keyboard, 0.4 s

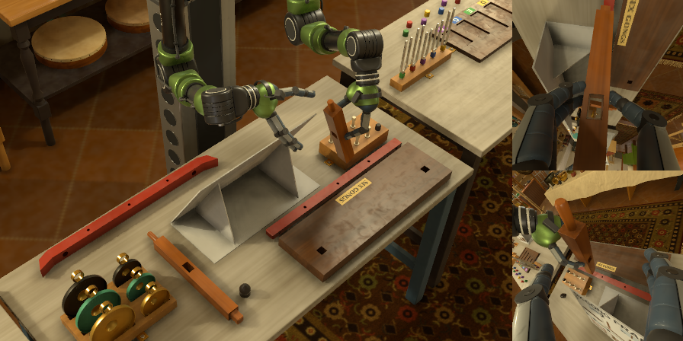R 125 1206 1324, 83 56 -1, -27 39 -88, 126, tips 0 -75 146, 12 74 147, -12 74 147. L 240 1302 1390, -40 91 -16, 66 16 -73, 28, tips 0 21 144, 12 -24 147, -12 -24 147. Base. Camera 1587, 1 72 69, 100 -1 0

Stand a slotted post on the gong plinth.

L> a19 f6 s108 k11 q2 j5 x15
